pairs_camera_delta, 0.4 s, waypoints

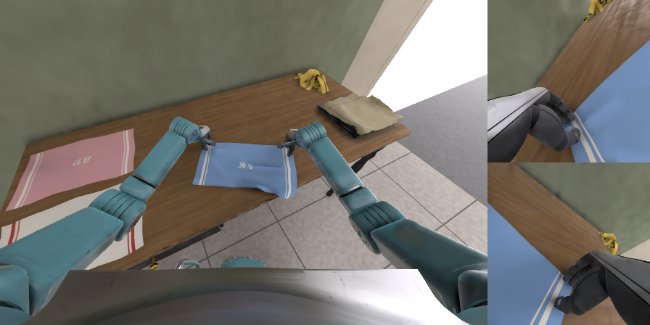R 198 -57 715, 1 57 82, 7 -82 57, 32, tips 14 23 125, 21 70 125, 4 70 125. L -165 -75 729, 0 57 82, -7 82 -57, 19, tips 16 -33 122, 21 -64 123, 5 -69 124. Base. Head 0 55. Camera 1368, 0 -57 -82

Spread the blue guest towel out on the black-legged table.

R: position x=+1 y=+2 z=+3 rotation rx=+0.1 ry=+0.1 rz=+0.0 grip=-12 thumb thumb_x=+1 thumb_y=+6 thumb_z=-1 index index_x=+0 index_y=-6 index_z=+0 middle middle_x=+0 middle_y=-6 middle_z=+0 | L: position x=+0 y=+2 z=+3 grip=-19 thumb thumb_x=+3 thumb_y=-28 thumb_z=-11 index index_x=-1 index_y=+22 index_z=-7 middle middle_x=+0 middle_y=+15 middle_z=-3 | base forward=+0 left=+0 turn_left=+0.0
